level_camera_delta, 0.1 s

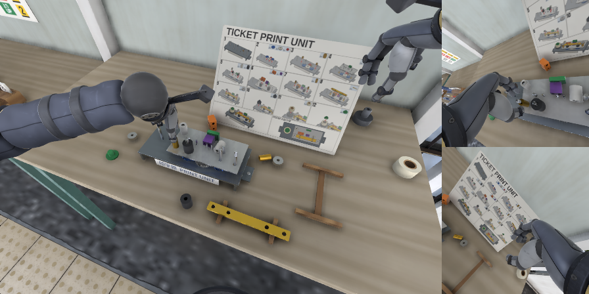R 286 241 346, 0 100 0, 9 0 100, 36, tips 15 21 125, 23 72 125, 6 73 125, -10 40 66, -21 39 59. L -129 409 390, 0 100 0, 20 0 -98, 31, tips 15 -23 125, 24 -70 125, 6 -70 125, -10 -40 66, -21 -39 59. Base. Head 0 50. Camera 1376, -1 77 64, 100 1 0

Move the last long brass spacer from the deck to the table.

R500500500500500500501t500499500m500500500r500500500l500500500 L499506499500499500499t500499500i499499500m500500500r500500500l500500500 B500500500
